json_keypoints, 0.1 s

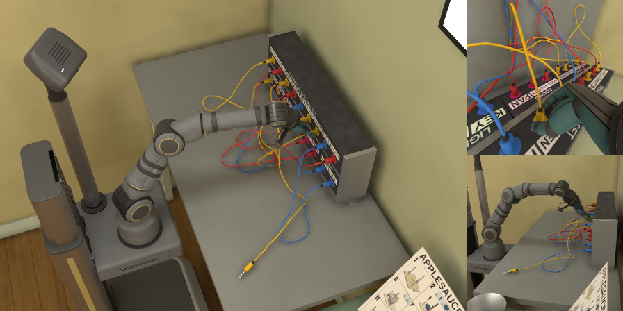R 639 -20 167, 74 -31 -60, 4 91 -42, 18, tips 12 19 105, 13 61 106, 5 36 59. Base. Camera 9 -1135 1580, 20 61 -77, 94 -34 -2
{"arm": {"points": [550.8, 17.2, 238.8, 638.3, -37.4, 174.7, 639.9, -3.4, 158.9], "thumb": [12.4, 18.6, 104.6], "index": [12.8, 61.3, 105.6], "middle": [5.4, 36.1, 58.9]}, "base": [0.0, 0.0, 0.000]}

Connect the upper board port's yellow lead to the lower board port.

{"arm": {"points": [550.8, 17.2, 238.8, 638.4, -37.6, 174.8, 640.0, -3.0, 158.8], "thumb": [12.6, 18.0, 104.7], "index": [12.8, 60.6, 105.8], "middle": [5.4, 36.2, 62.1]}}
